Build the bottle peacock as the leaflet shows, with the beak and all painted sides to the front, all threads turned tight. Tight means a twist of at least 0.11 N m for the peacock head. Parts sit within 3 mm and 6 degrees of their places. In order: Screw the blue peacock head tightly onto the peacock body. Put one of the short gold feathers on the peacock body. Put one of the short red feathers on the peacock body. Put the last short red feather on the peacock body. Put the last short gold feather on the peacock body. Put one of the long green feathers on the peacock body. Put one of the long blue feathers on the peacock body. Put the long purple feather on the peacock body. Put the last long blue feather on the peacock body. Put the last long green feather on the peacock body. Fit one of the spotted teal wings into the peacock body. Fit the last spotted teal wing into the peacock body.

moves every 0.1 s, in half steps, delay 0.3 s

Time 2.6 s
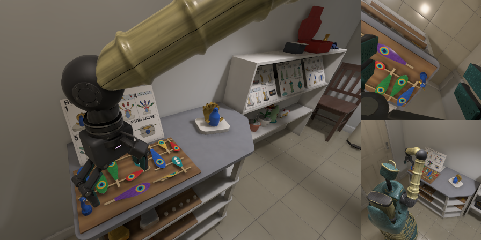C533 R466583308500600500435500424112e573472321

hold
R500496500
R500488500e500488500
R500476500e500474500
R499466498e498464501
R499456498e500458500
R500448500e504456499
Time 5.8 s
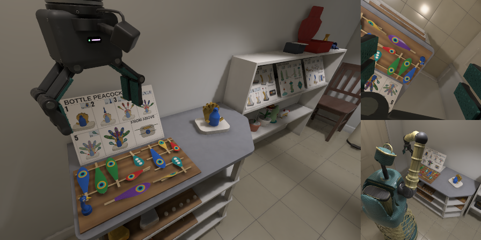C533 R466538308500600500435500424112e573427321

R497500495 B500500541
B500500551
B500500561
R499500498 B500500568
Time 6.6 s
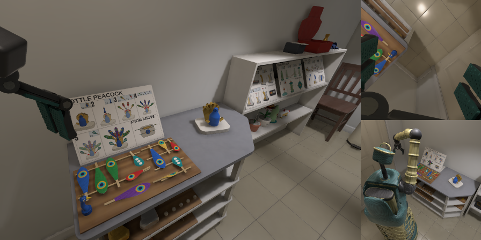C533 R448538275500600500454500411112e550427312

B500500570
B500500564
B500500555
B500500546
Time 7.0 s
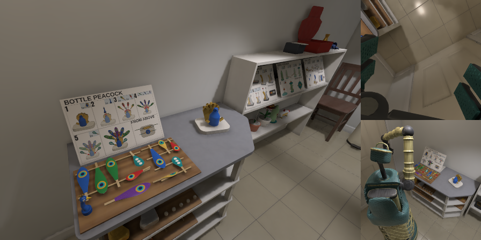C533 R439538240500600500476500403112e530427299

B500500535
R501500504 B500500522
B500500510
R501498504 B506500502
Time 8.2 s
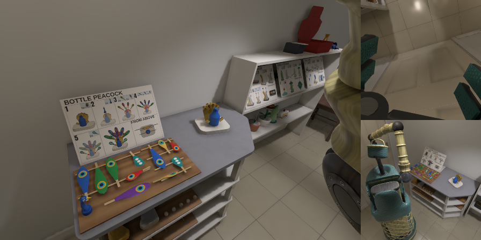C533 R419538206500600500497500400112e495427284

B521500500
B508500499
B501500494
B500500485
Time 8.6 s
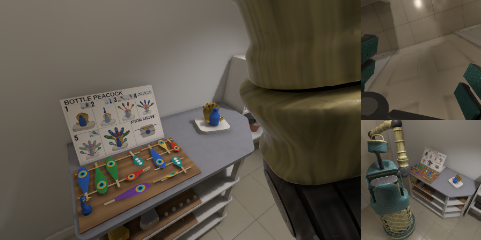C533 R399538207500600500497500400112e476427284

B500500475
R497502505 B500500466
R501500504 B499500458
B499500450
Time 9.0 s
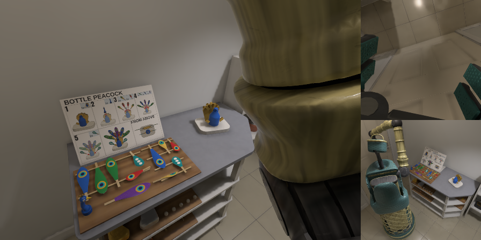C533 R398537210500600500495500400112e475427286

R502498499 B500500443
B500500438
R499500502 B500500432
B500500428
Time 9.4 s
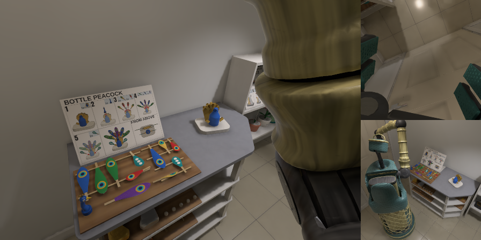C533 R398538231500600500483500402112e484427296

B500500424
R502500499 B500500422
B500500420
B500500420
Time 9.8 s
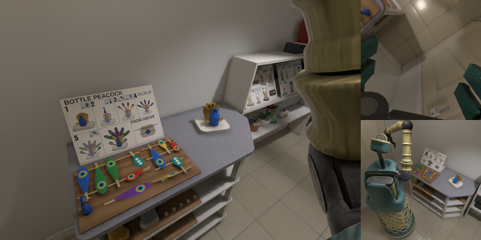C533 R403538263500600500463500407112e502427309

B500500420
B500500422
B500500426
B500500430
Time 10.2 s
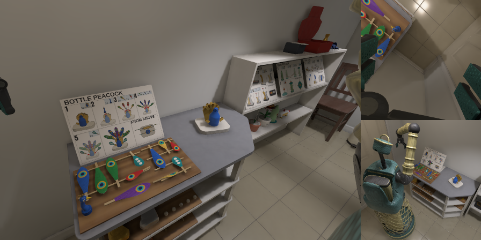C533 R419538299500600500441500419112e525427320

B500500433
B500500439
B500500447
R498500499 B500500454
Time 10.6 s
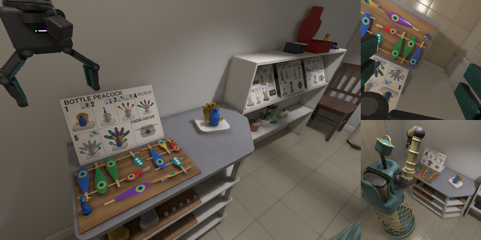C533 R441538329500600500424500435112e549427325

B500500462
R498500499 B500500470
R498500499 B500500479
B500500488
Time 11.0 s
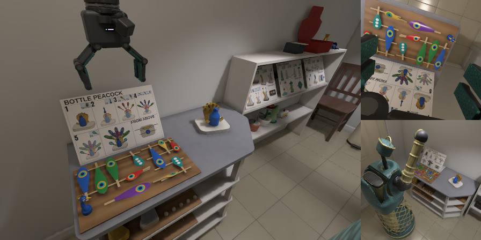C533 R461538347500600500414500448112e567427324

R495500497
hold
hold
hold
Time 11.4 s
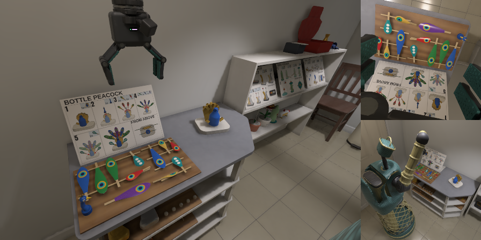C533 R470538353500600500411500455112e574427323

hold
R485520491500490500500
R470542481500480500460
R454568473500466500460
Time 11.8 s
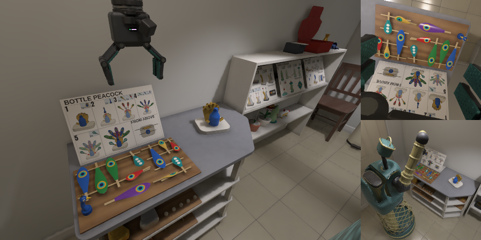C533 R470538353500600500411500455112e574427323

R443584465500454500460
R441592464500450500460e431552543
R440592462500448500464e431556543
R440592462501448502500e427560536
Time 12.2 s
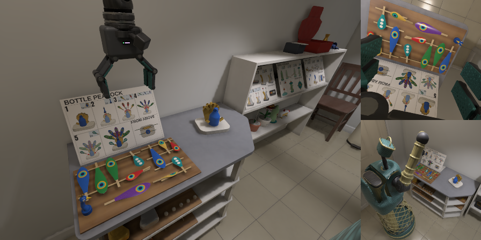C533 R464547349500600500419500441096e567431327

R438592463501448502500e427562530
R438594461501448502500e423568529
R438592463501450502500e426570524
R441594464501448502500e425574522
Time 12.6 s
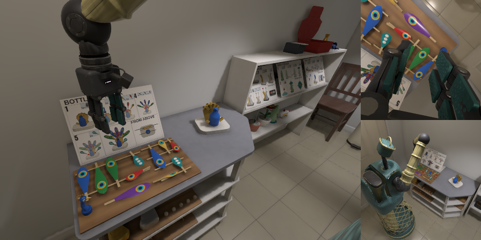C533 R450567341500600500448500415038e551443335

R441594464501448502500e428578517
R442596462500448500500e427582513
R445594465500450500500
R455584473501456502500
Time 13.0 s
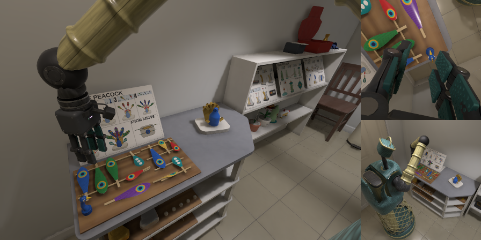C533 R437588333500600500485500401038e534459341

R470570481501466502500
R485550490501478502500
R496532499501488502500
R500516500501494502500
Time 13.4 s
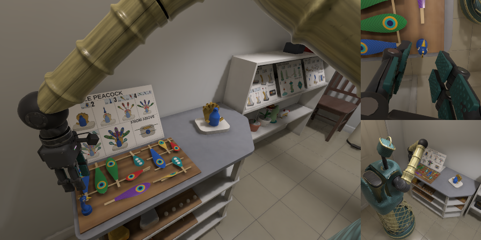C533 R425608325501600500522500403038e519477343

hold
hold
hold
hold
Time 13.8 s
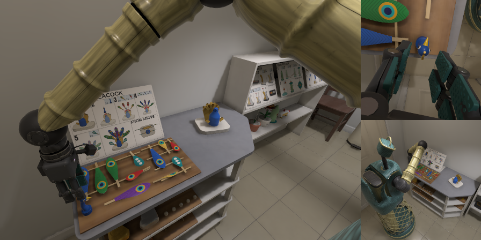C533 R423616324500600500534500406038e515483343

R501500502
hold
R502500501
Re505506509
hold
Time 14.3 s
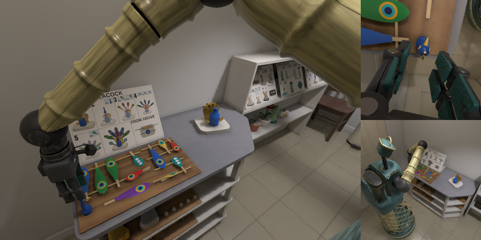C533 R423616324500600500534500406038e515483343

hold
hold
R501512496500494500500
R502530491500488500500
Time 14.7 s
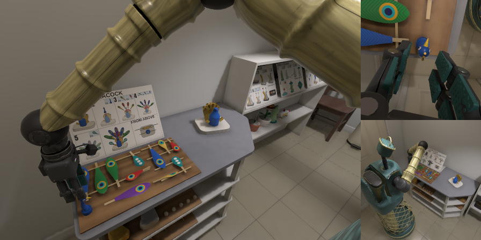C533 R423616324500600500534500406038e515483344

R500556494
R499572498500498500500
R499576498
R500570500e478546502
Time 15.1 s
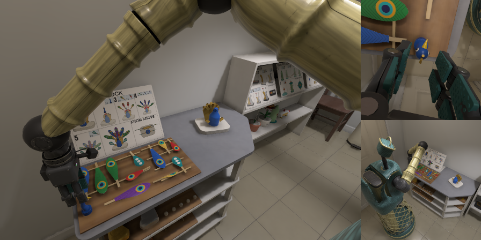C533 R424621323500600500539500408038e514485345

R502554499e487540506
R502538499e497536513
R500522500e502530516
R500512500e504522515
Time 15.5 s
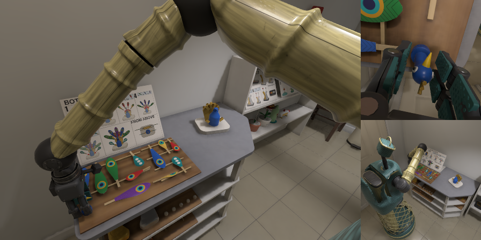C533 R423637323500600500539500408038e508495344

R500506500
hold
R500500500
R500498500500500500480
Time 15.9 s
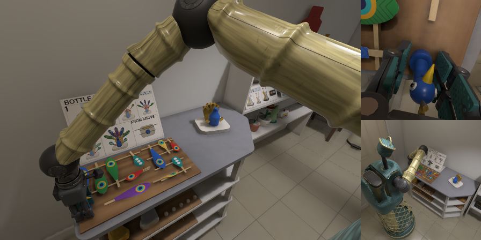C533 R424642323500600500539500408038e508502348

hold
R500500500
hold
hold
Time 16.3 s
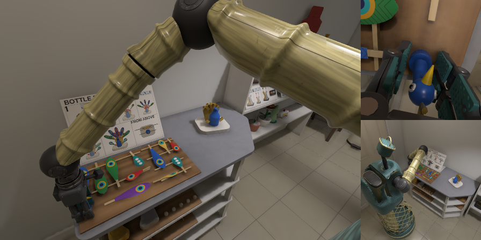C533 R424642323500600500539500408033e508502348

hold
R500480500
R501462502
R509454510500506500500
R522454521500512500500e533464514
R548458549500520500500e554462531
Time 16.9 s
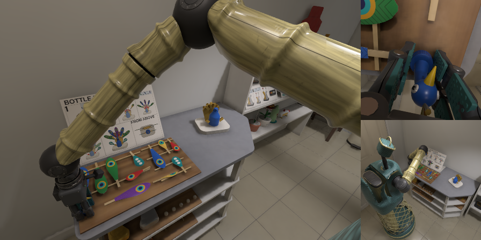C533 R424641323500600500539500408028e509501348

R572464576498526501500
R583468586498528499500
R583474588499530498500
R581478586499530498500e576468536
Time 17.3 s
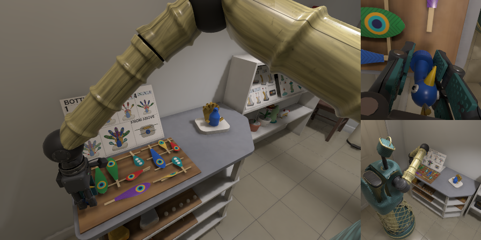C533 R429631329500600501530501405028e516493351

R581478586499530498500e580474537
R584478589499530498500e581472532
R586478589499530498500e580474528
R585478587499530498500e581476526
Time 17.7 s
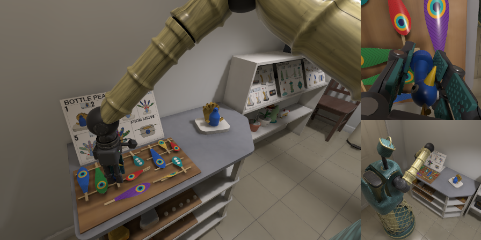C533 R447625348500600500508500400028e534483359

R583480586500530500500e580480522
R581480588500530500500e580484520
R581480586499528498500e575488517
R583480586501528498500e574488515
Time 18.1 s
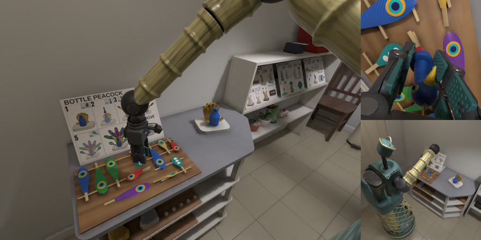C533 R466620368500600499485499401028e552478366

R583482586501530498500e574492513
R583480588499530498500
R579480587499528498500
R579482587502528499500e566498507
